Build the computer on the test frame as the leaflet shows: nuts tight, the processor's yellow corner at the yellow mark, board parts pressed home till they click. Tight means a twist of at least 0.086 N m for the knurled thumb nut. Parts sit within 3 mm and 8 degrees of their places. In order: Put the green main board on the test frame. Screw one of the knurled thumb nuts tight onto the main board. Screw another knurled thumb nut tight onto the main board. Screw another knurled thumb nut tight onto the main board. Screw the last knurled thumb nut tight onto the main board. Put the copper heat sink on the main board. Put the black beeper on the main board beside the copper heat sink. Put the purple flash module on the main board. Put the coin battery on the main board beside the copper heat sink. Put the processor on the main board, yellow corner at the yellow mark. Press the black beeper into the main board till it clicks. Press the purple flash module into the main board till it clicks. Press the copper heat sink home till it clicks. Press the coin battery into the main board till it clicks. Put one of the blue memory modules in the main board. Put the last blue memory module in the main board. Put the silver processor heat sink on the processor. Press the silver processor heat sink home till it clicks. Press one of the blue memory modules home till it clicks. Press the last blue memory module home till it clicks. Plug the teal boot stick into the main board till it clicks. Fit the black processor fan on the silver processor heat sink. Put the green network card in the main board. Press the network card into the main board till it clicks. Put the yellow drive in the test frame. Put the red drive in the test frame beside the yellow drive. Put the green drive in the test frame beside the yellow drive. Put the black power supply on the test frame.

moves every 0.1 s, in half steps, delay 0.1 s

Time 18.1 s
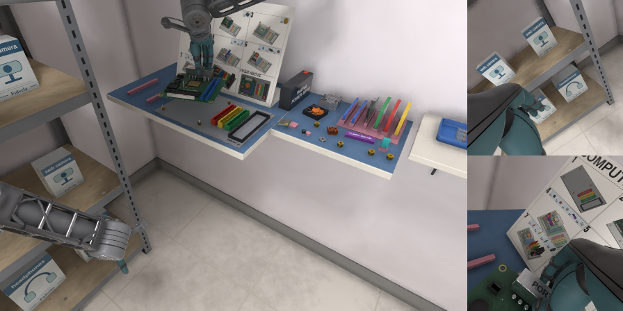C540 R478597473496600497521504598017t516529624i522562625m503560625r488558622e558511438 L417682358500600500581500441096t515512623i521394624m504394625r487393622e393558322

R529552501500538500500
R518532501500524500500
R508512502500512500500
hold
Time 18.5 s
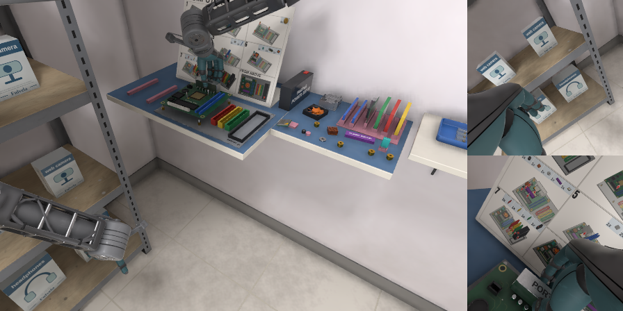C540 R482605473496600499541503591017t516529624i522562625m503560625r488558622e555516437 L417682358500600500581500441096t515512623i521394624m504394625r487393622e393558322

R500500500498500501500
hold
hold
R500502500498506499500
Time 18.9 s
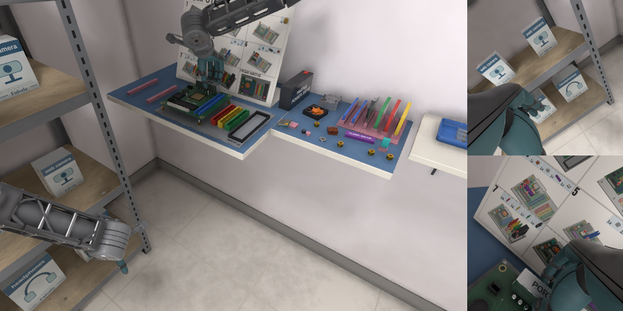C540 R482605473495600498541504591017t516529624i522562625m503560625r488558622e555516437 L417682358500600500581500441096t515512623i521394624m504394625r487393622e393558322

R501508498496512499500
R501510498t502551468m501484493r501492497e492506506
R500508500e497500505
R499508502
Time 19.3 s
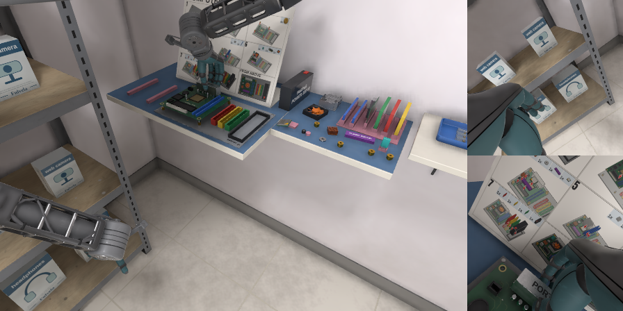C540 R482607473496600497546505589017t515529624i521562625m503560625r488558622e553517438 L417682358500600500581500442096t515512623i521394624m504394625r487393622e393559322

R500508500
hold
R501500498499500502500
hold
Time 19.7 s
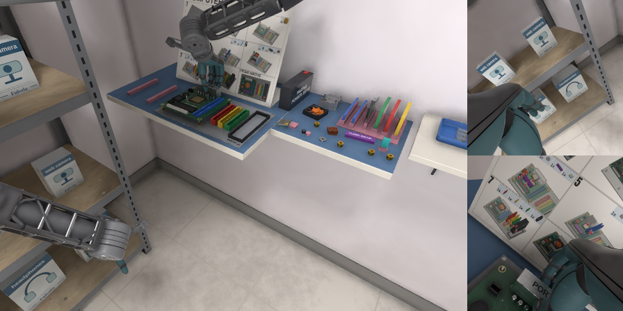C540 R482609473495600497546505589017t515529624i521562625m502560625r488558622e553518437 L417682358500600500581500441096t515512623i521394624m504394625r487393622e393558322

hold
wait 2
R498486499m503483491
R498476499
R499478502m501484492
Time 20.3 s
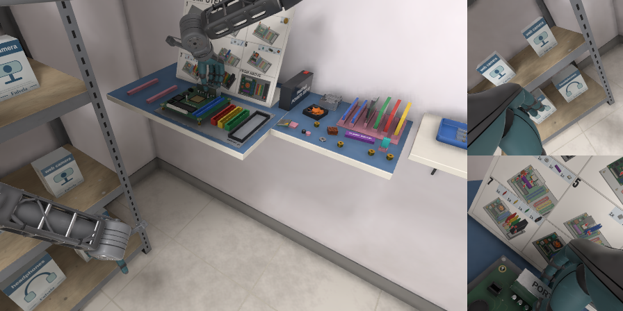C540 R482606472495600497546505589017t515528624i522561625m507560625r488559622e554517437 L417682358500600500581500441096t515512623i521394624m504394625r487393622e393558322

Ri498470485m498486493r500490496
hold
Ri498471485m500484492
R500498500498502499500
